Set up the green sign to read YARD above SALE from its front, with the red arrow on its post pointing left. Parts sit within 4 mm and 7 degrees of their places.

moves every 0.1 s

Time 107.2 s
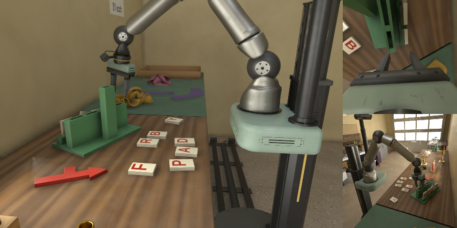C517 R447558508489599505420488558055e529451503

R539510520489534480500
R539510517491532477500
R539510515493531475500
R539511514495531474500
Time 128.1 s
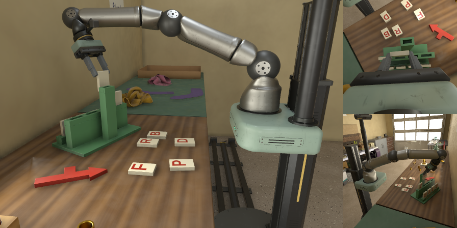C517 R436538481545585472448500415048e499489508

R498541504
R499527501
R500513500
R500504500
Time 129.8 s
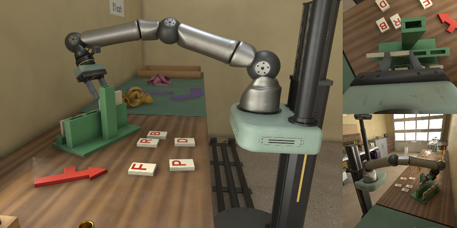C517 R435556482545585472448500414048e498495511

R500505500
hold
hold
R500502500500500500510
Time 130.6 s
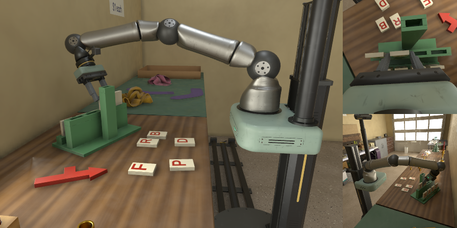C517 R435557482546584472448500414054e497496511

R495481503500501500500
R500473506503506499500
R512471510508514496500
R525477511513523492500
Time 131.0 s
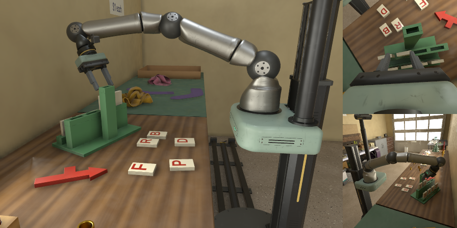C517 R438546486545585472436509424054e500490511

R535490508517532489500e529459521
R541501502520538487500e532459517
R542508498521540487500
R540514492522541487500
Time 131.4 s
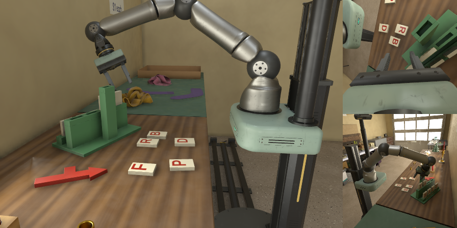C517 R456547486545585472411540478054e513472518

R537518488522541487500
R531521485522539492500
R524522485523536500500
R520522485523535506500
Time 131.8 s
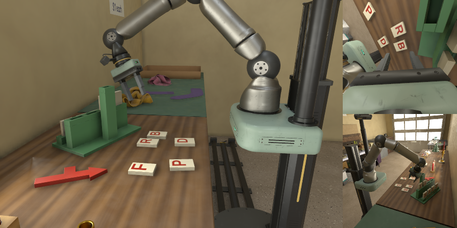C517 R469557480535591478421541545054e523458510

R516522484522534510500
R512522483519535513500
R509523482516536515500
R508523482512536516500
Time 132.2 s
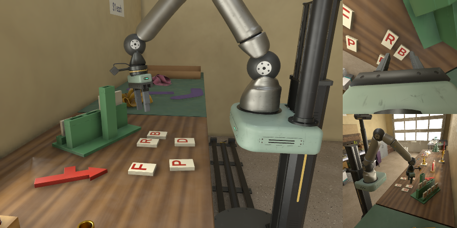C517 R474567472507599493453510588054e532447496

R506523480508537518500
R504520482505533518500
R502517485502524515500
R501514488500519513500
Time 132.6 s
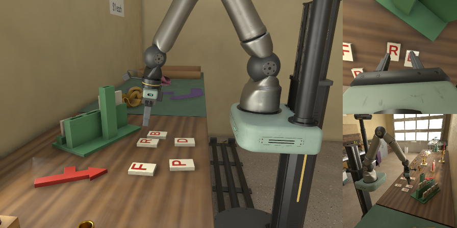C517 R476575465484599500491498600054e537444480

R502514488499517513500e503502464
R503517487499513511500e501507458
R502521488499509509500e499512451
R501514492500505506500
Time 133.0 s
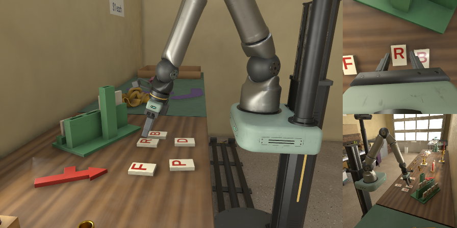C517 R477584460467594504513500599054e537447461

R500504497
hold
hold
hold
hold
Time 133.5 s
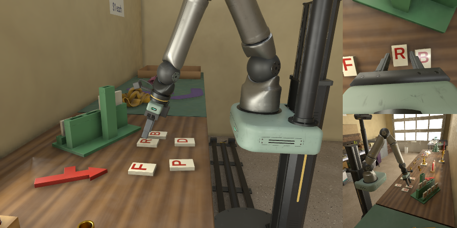C517 R477584459466594505513500599054e537448457

R500510499500499500508
R499519499
R498520499
R499515500
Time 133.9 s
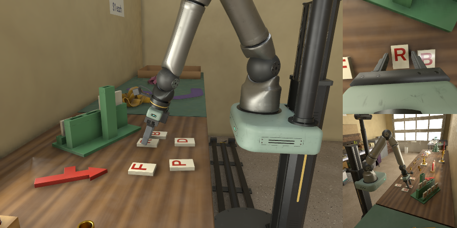C517 R476590459466594504512500599062e533452453

R500509500
hold
hold
hold
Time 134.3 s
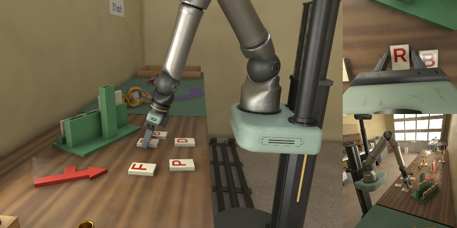C517 R476592459466594504513500599062e531454452

R500500500500500500460
R500500500500500500460
R500500500500500500460
R500500500500500500490
R500498500500500500490
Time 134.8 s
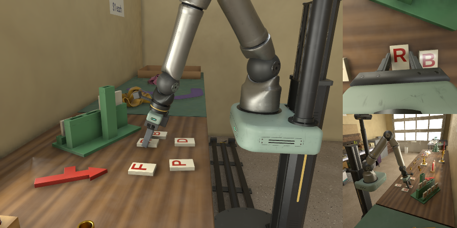C517 R476592459466594504513500599048e531454452

R501489500500500500490
R501482500
R505485497
R508494495500499500500
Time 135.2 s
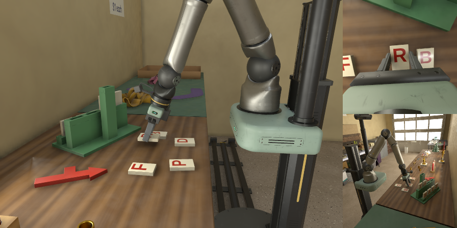C517 R478586458466594504512500599048e536450455

R509504494
R508512495
R505514496
R502512499
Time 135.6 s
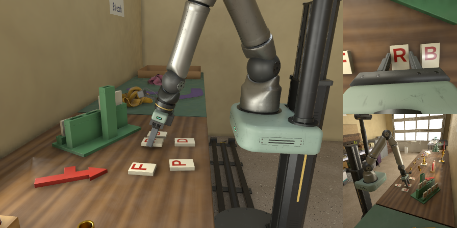C517 R481591456466594504512500599048e536452449

R500507500
hold
hold
hold
R500500500500500500511
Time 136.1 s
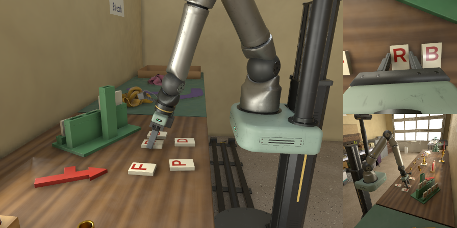C517 R481592456466594504512500599048e534453448

hold
hold
hold
R500500500500500498500
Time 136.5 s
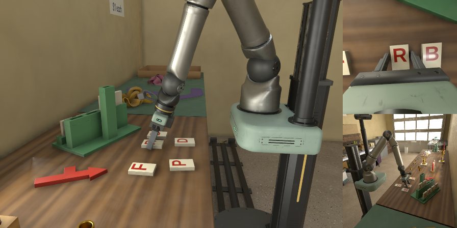C517 R481592456466594504512500599059e534453448

R499501500499500493500
R497501501499500489500
R496500502499500486500
R497499500498500485500
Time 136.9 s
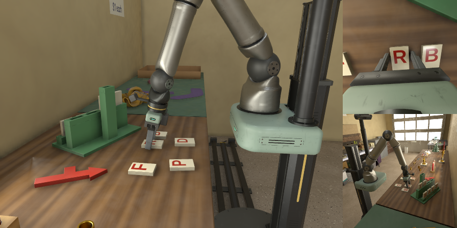C517 R480592457483599503512499599059e527452464

R495500501497500478500e472514547
R493501500496500469500
R493500499495500467500
R494499500495500471500
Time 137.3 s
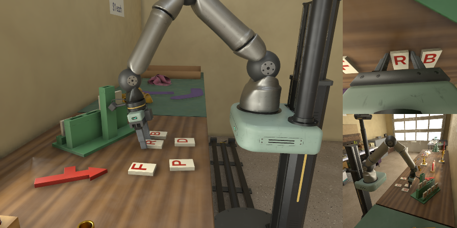C517 R477592457526596497512500599059e513462483

R497500499497500481500
hold
R501500500500500499500
hold
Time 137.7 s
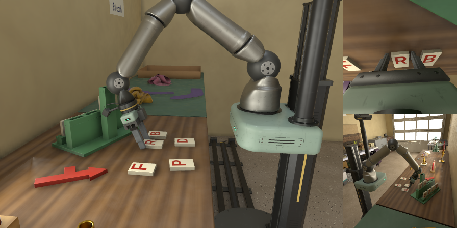C517 R476592457537593495512500599059e507469486

R500500500500500500460
R500500500500500500460
R500500500500500500460
R500500500500500500490
R500499500500500500490
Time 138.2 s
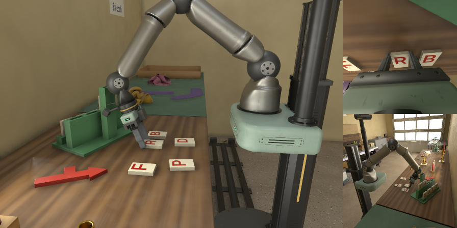C517 R476592457537593495512500599048e507469486

R500491500500499502490
R499480500499498506500
R496476499496494516500
R493478499493489526500
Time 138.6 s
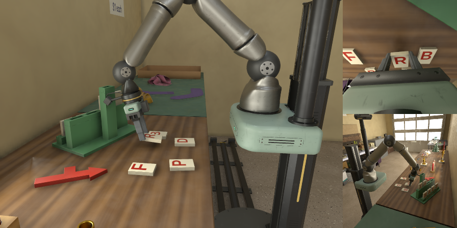C517 R475585456526596494507504600048e514461486

R492479498492487531500
R491479497493486533500
R491479496492486533500
R490478494492486533500
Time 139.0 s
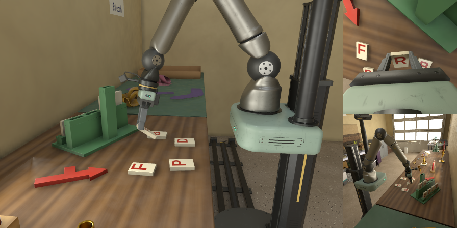C517 R471575455474595481477513596048e532447490

R487484491491487533500
R486493485491487531500
R484499483490487531500
R484502481489488532500
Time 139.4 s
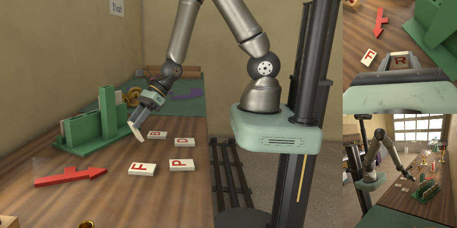C517 R465572448439569460453509588048e532447492

R486506483489489532500
R488510486490490530500
R493513492492494520500
R497513497496498508500
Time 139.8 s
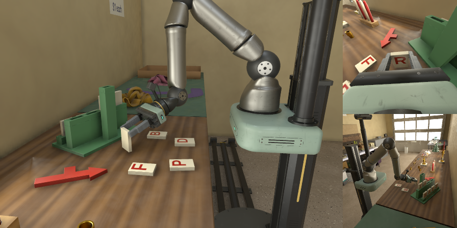C517 R461577444426538445441501581048e512465497

R499509499499500502500
hold
R500501500
hold
R500501500501500500511
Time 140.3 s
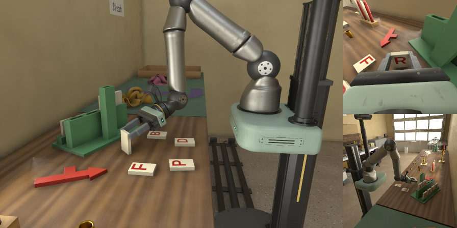C517 R461578443425537445441500581048e509468497

hold
hold
hold
R500500500500500499500
R500501500505500492500
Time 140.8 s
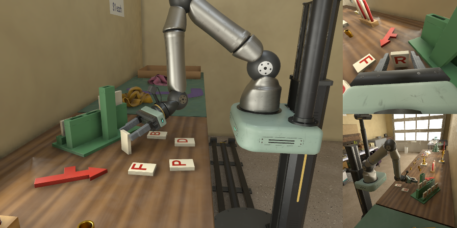C517 R461578443425538445441500581059e509468497

R499501500512500483500
R500501499517500477500
R501502500520500474500
R501502501520500472500
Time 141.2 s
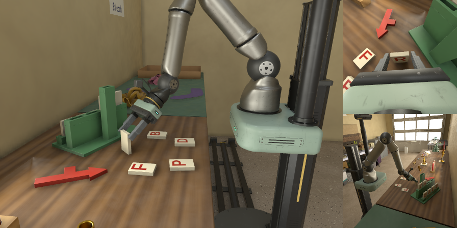C517 R461579443443570458441500580059e522454489

R501502501520500472500
R500502501521500472500
R501502501521500472500
R502502501521500472500
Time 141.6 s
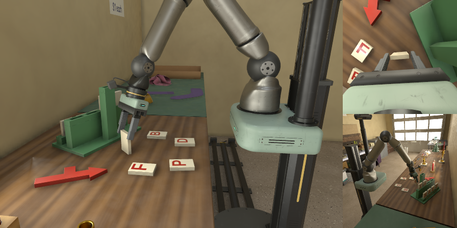C517 R461579443479596484441500581059e523453483

R502502501521500472500
R502502501519500474500
R501502502516500478500
R501500501510500486500
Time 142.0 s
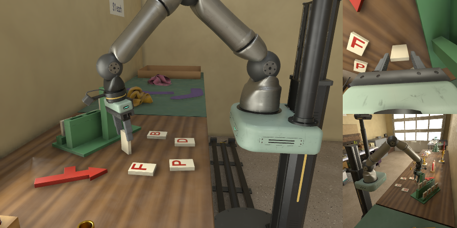C517 R461580443517598512441500581059e511465473

R501500500504500495500
hold
hold
R500501501500500500460
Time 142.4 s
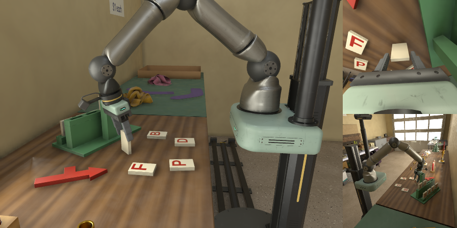C517 R461580443521597515441500581059e510467472

R500500501500500500460
R500500500500500500460
R500500500500500500490
R500499500500500500490
R498490500500500500490
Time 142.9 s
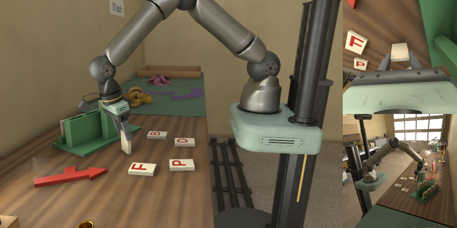C517 R461580443521597515441500581048e510467472

R495479499500499500500
R484473496498488503500
R471471494496474506500
R465471495495463508500
